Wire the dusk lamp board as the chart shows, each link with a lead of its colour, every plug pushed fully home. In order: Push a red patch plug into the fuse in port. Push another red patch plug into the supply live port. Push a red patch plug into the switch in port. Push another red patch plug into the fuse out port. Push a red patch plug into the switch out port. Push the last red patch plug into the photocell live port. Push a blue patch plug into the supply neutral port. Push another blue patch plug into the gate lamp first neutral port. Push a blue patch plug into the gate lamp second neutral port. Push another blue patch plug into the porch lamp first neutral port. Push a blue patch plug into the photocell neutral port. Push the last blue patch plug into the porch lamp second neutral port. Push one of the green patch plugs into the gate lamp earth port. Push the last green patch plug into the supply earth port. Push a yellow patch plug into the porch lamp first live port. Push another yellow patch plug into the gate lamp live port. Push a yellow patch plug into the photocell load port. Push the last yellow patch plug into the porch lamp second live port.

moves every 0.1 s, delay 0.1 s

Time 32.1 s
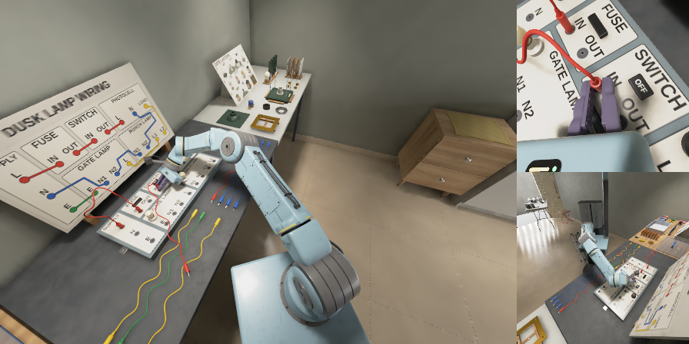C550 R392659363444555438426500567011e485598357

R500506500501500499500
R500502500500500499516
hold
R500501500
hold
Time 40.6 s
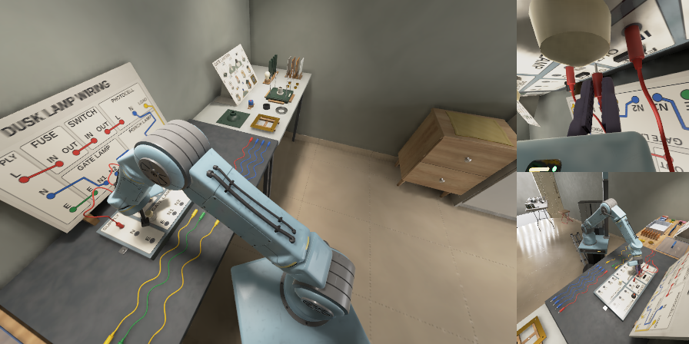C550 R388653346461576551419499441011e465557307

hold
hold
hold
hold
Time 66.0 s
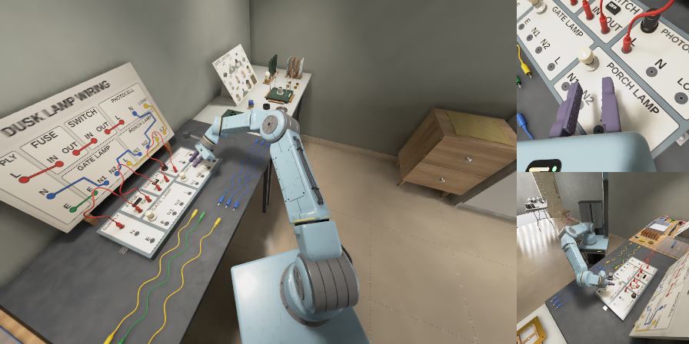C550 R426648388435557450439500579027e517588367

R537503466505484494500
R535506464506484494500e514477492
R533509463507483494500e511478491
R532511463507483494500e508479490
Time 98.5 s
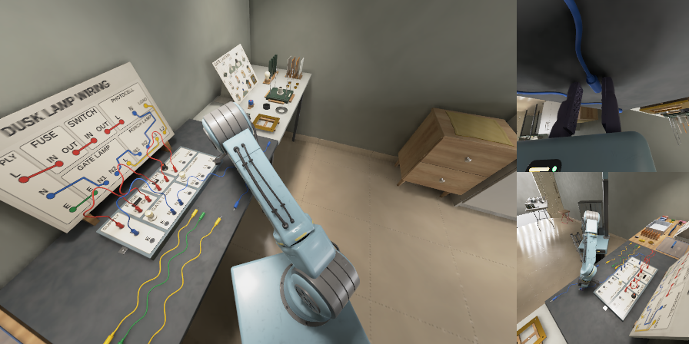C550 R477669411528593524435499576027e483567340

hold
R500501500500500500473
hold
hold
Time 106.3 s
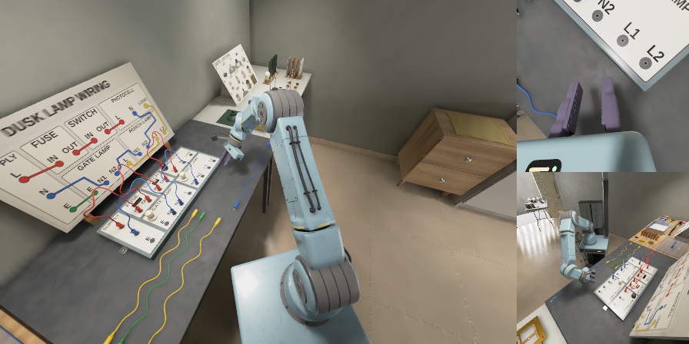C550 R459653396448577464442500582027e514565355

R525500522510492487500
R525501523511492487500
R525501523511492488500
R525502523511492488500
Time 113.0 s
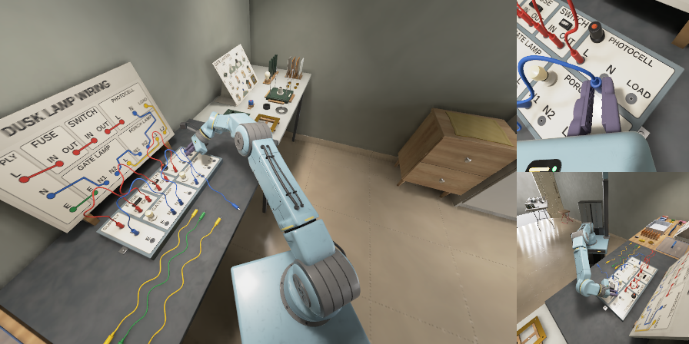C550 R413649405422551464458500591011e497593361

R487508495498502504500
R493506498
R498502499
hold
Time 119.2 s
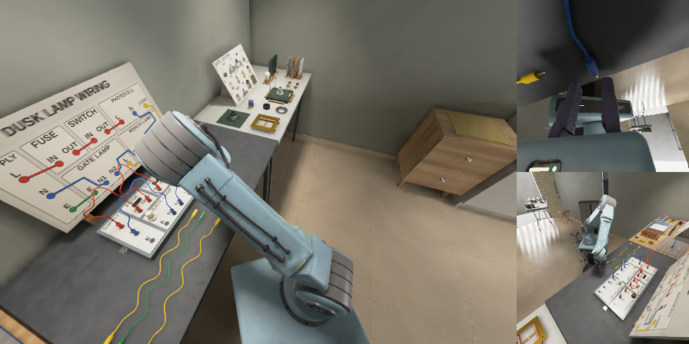C550 R477662349526594480562500579027e468553306

R498511499
R498515499500501501500
R499515499
R500512500
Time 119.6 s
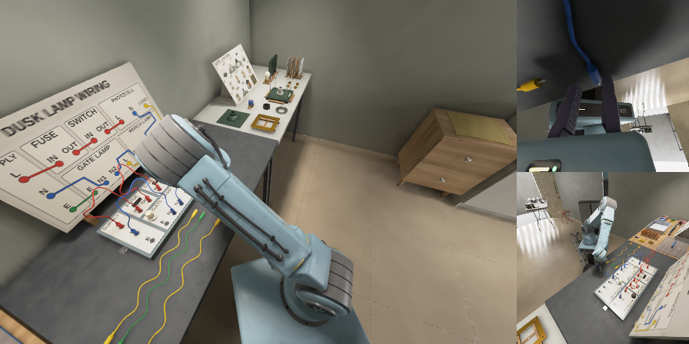C550 R476666349525595479562500578027e467555307

R500509500500500500497
R500505500
hold
hold
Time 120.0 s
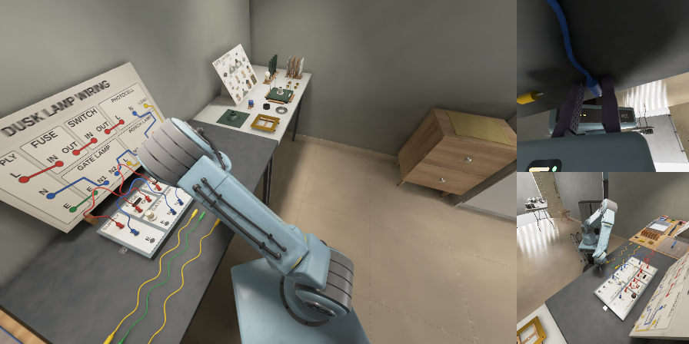C550 R476670349525595479563500578024e465558309

R499501500500500500476
hold
hold
hold
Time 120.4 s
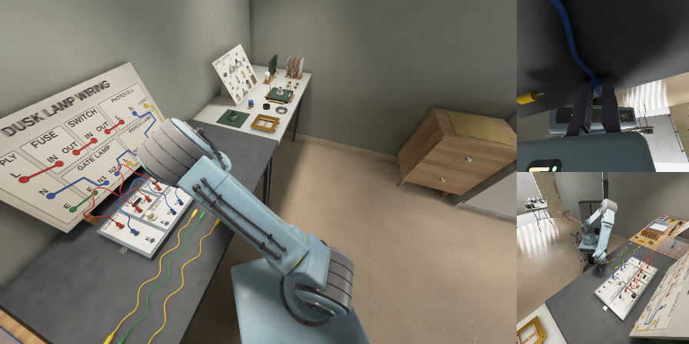C550 R476670349525595479563500578012e465558309

hold
hold
R498492501502499503500
R497483502504498506500
R497475502507496509500
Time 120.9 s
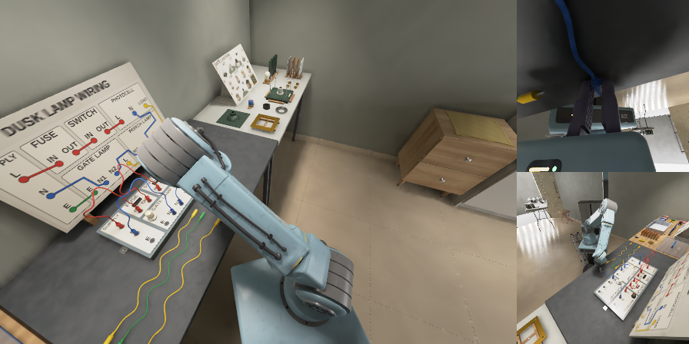C550 R476668349524595480562501578012e466556308

R496473504509495511500
R495471505510494513500
R494471506509494514500
R493471506509494514500
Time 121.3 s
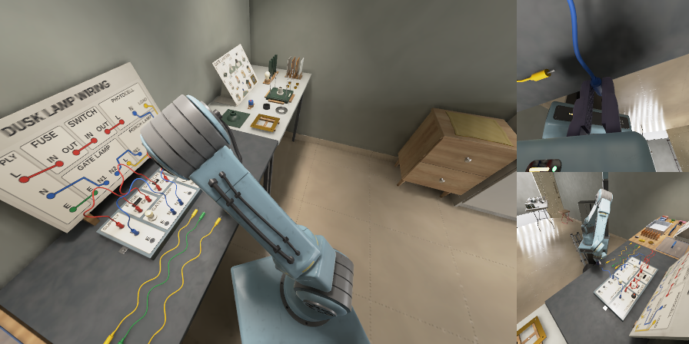C550 R474657351509599494556500583012e477543303

R492471507509493514500
R491471507508493514500
R490471508507493515500
R489470509507493515500
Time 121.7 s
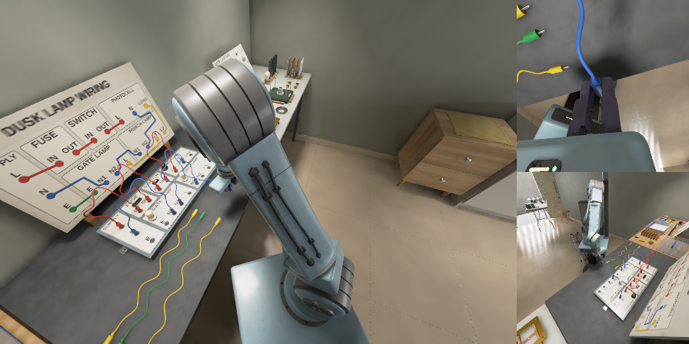C550 R470644353487599507547500588012e493532299

R489469509507493515500
R487469510507493515500
R486470512506493515500
R484470513506493515500
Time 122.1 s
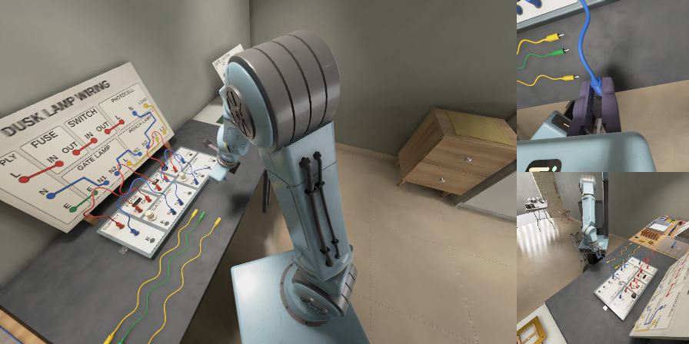C550 R465630358464592514538500593012e508525298

R483470515505492516500
R480472517505492516500
R476476520504492516500
R472486523504491515500
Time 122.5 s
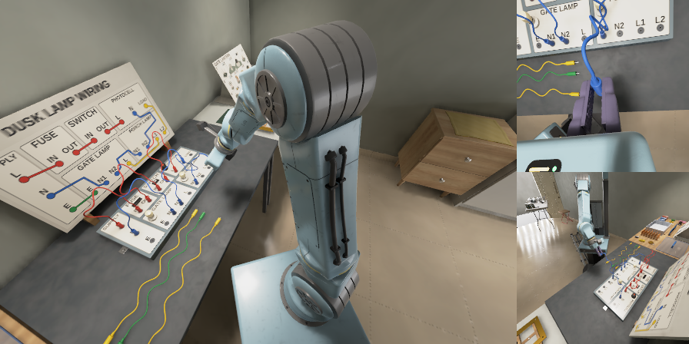C550 R457617364442580516527500596012e515524300

R470497525503491515500
R471512524502491516500
R475526522502490516500
R480537518502490515500
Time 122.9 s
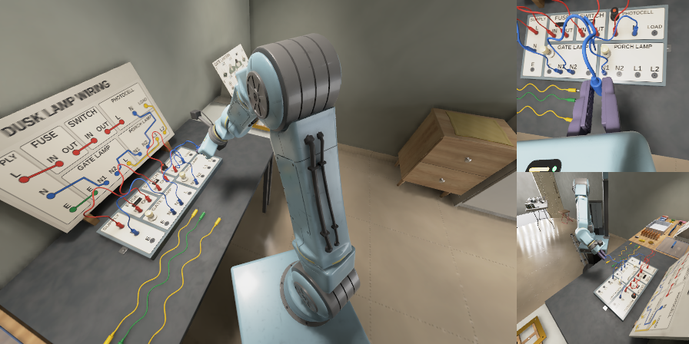C550 R445615374423563509513501599012e510530314

R484543514501490514500
R487547510500490514500
R491548507499490513500
R494544504499491511500
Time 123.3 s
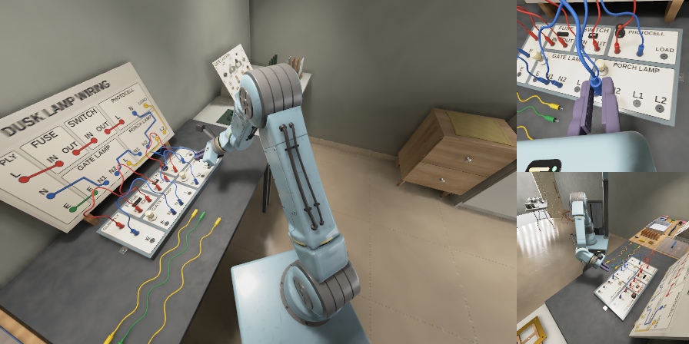C550 R437633381411545498497501600012e506547336

R497536502499493508500
R498528500500495505500
R499521500500497502500
R500511499
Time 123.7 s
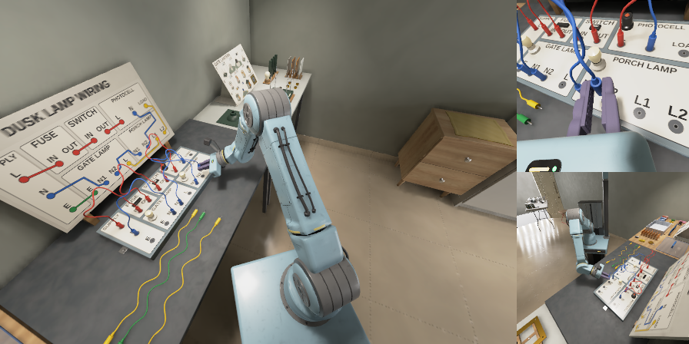C550 R435649382406533487487500599012e506564351

hold
hold
hold
R500503500500500499500
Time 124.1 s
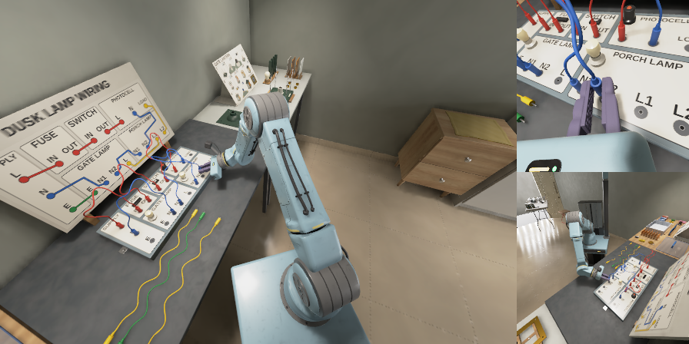C550 R435652382407533486485500599012e505566353

R500506500500500498500
R499507499
R499506499
R500507500
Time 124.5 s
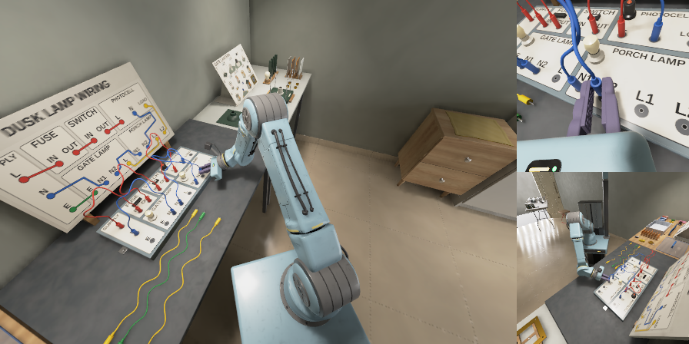C550 R435654382407535486485501599012e505567353

R500507500
hold
R500503500
hold
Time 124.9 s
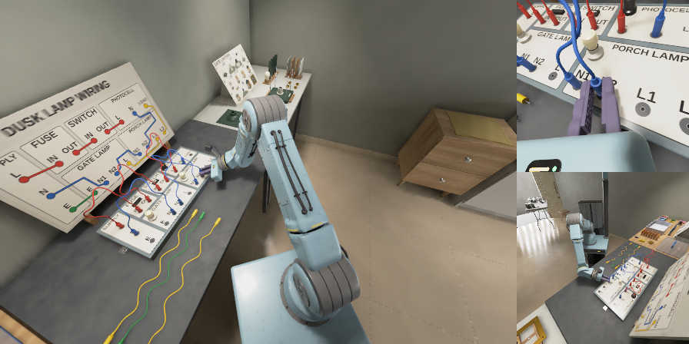C550 R435656382407534486485501599012e504568354

hold
R500508500
R500513500
R500514500
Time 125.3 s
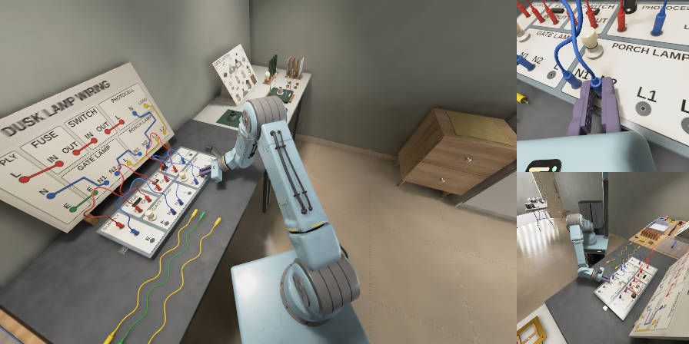C550 R435657382407534486485501599012e504569355

R500515500
hold
hold
hold
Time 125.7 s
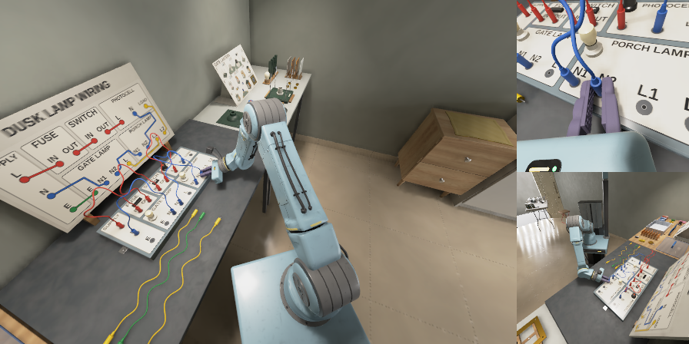C550 R434659383406532486485501599012e504571356

R500507500500500498500
R500502501500500500515
R500501501
hold
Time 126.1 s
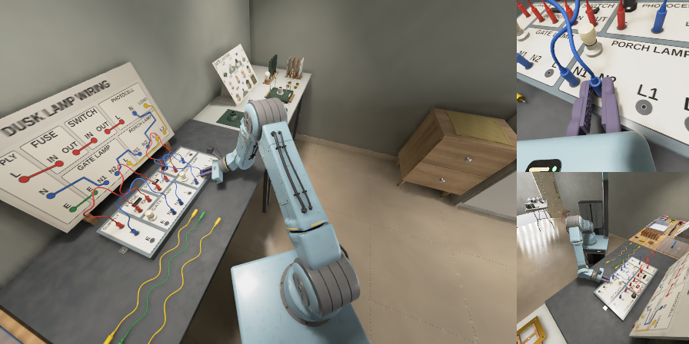C550 R435659382406532486485501599016e505571356

hold
R501500501
R505497504
R510494506500500499500
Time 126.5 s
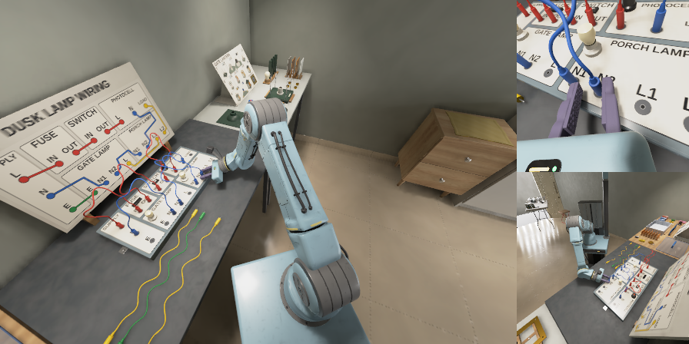C550 R435658383406532486485501599027e505571356

R516492502501497496500
R520492496501494492500
R519492491502491488500
R517495488503489486500
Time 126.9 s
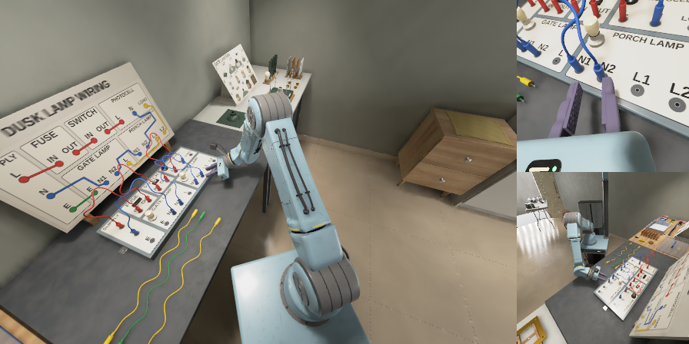C550 R443655383411540481479501598027e508567354

R514496485504489485500
R513497483505489485500
R511498481506488486500
R510499481506488486500
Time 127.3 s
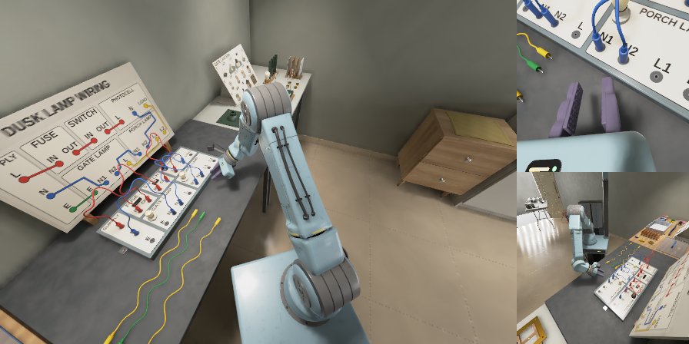C550 R449653376426560471463500593027e505558347

R508499480506489486500
R507499479507489486500
R506500478508489486500
R504500478508489487500
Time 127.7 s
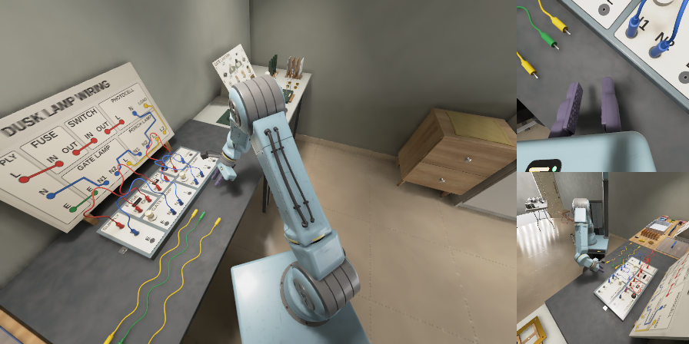C550 R453653367446577467448500585027e500551338

R502501478508489487500
R501501478509489487500
R499502477510488488500
R497502478510488489500
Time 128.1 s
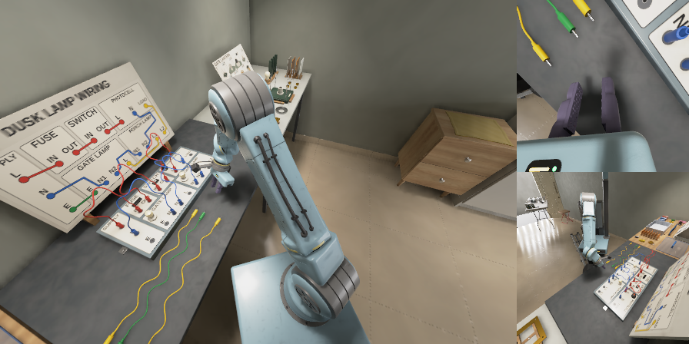C550 R454653357467590471434500575027e493545326

R495502479511489489500
R494502479511489489500
R492503479512489490500
R491504480512489491500
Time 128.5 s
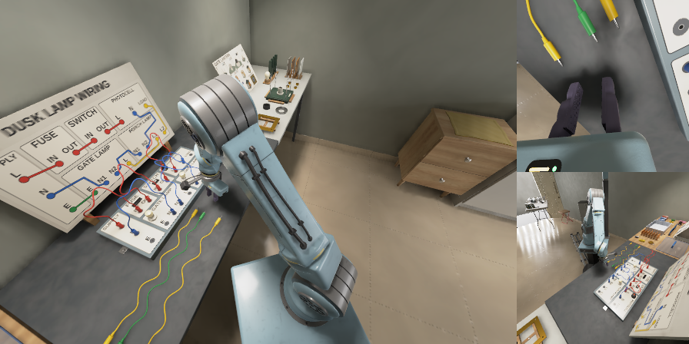C550 R452654348486598483422500563027e486542313

R489504481512489491500
R487505483513489492500
R486506484514489492500
R486507485513490493500
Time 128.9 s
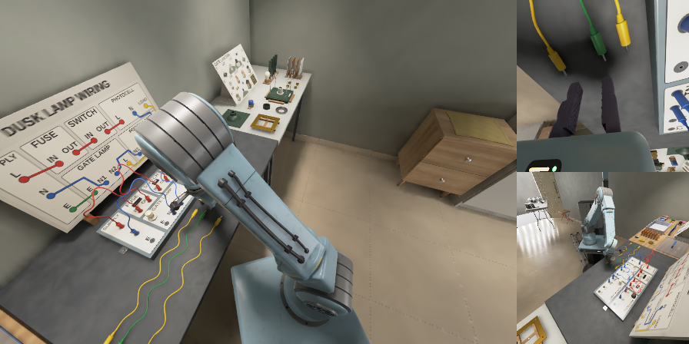C550 R447657339500600501412499548027e477542299

R486507488512491494500
R489508492510492495500
R492509494508494497500
R495508497505496498500
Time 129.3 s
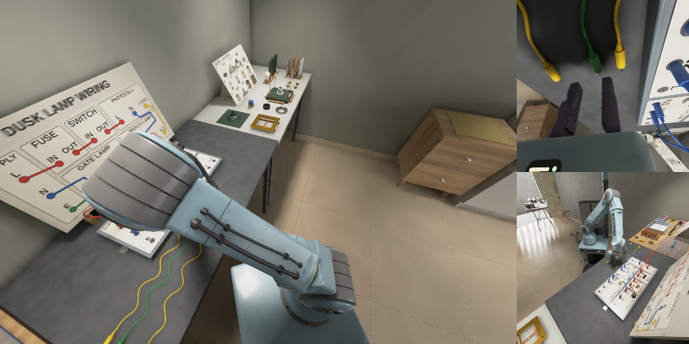C550 R441660335507598518407500536027e468546284

R498505498
R499502500501500500500
R500500500
hold
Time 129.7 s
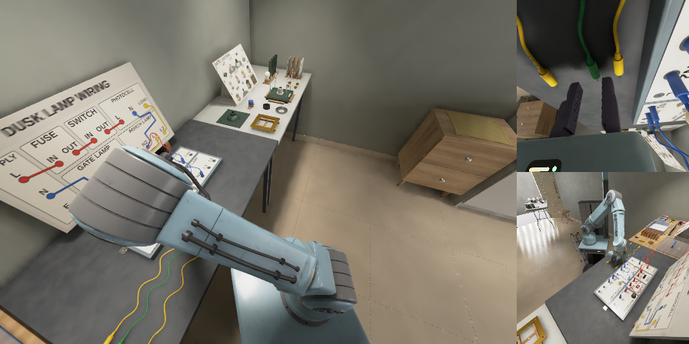C550 R440662334507597522406499534027e465548281

R501501500
R501507501500501500500
R502514501500503500500
R501516500
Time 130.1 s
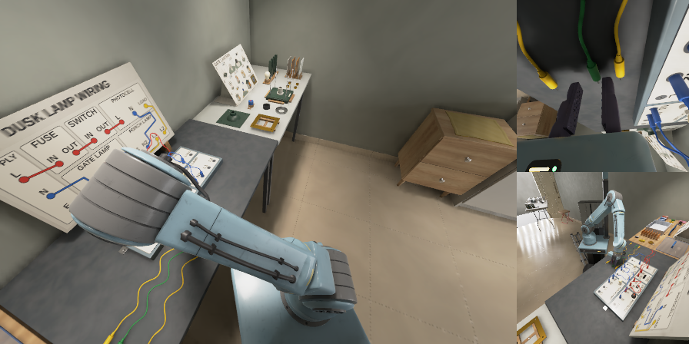C550 R441664334508597522406499535027e464549281

R501515500500501500500
R501511500
R501507500
R500503500
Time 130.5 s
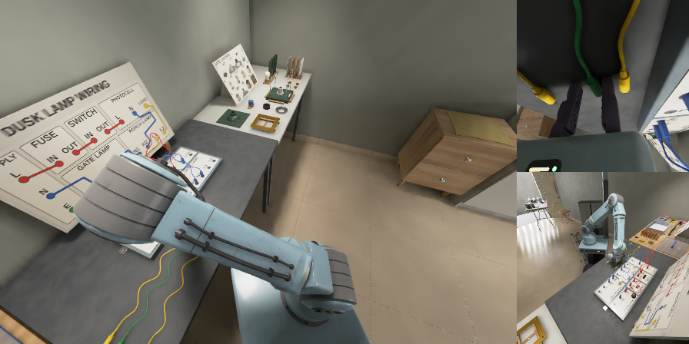C550 R441670334508597522407499537027e461553283

hold
R500501500500500500490
R500501500500500500490
R500501500500500500490
R500501500500500500483
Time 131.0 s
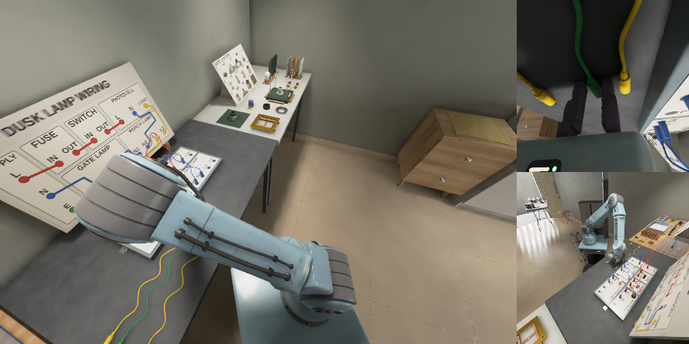C550 R441670334508597522407499537017e461553283

hold
hold
R499501500
hold
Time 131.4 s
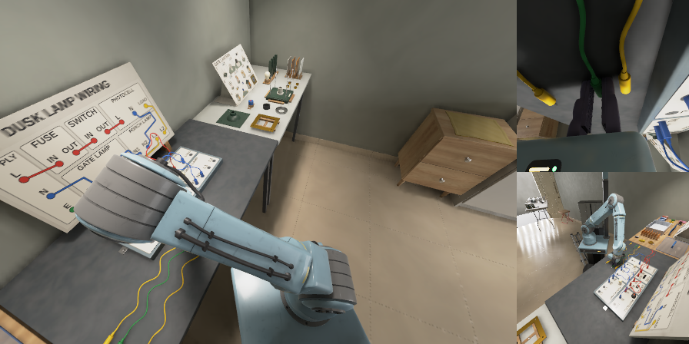C550 R441670334508597522407499537011e461553283

hold
R501495499497502501500
R504490498494505502500
R506488497491508504500
R507489495489510506500
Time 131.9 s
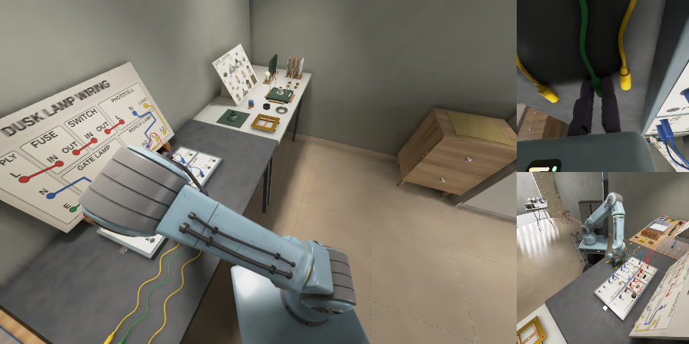C550 R442668334507598517409500541011e463551285

R508491495488511507500
R509491494487512508500
R509491493487512508500
R510491492488511509500
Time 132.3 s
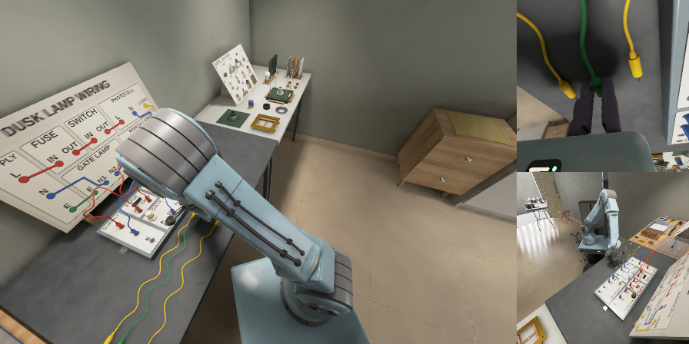C550 R445663332499600499417499555011e473544296

R509492492489511509500
R509492492489511510500
R508491491489511511500
R508490490489511511500e526492517
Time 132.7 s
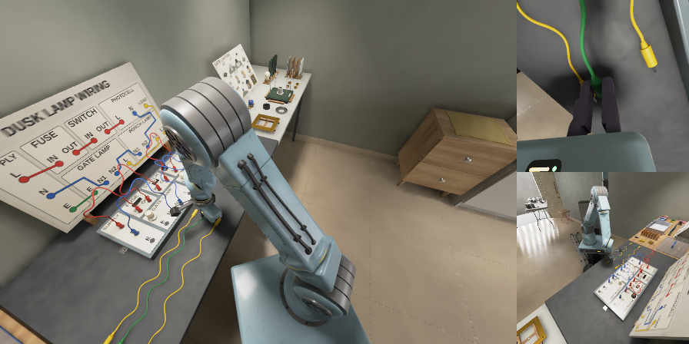C550 R450659328484597483428500569011e485539306

R506490489490511511500
R502490488491511512500
R497489489491511512500
R491490491491510513500
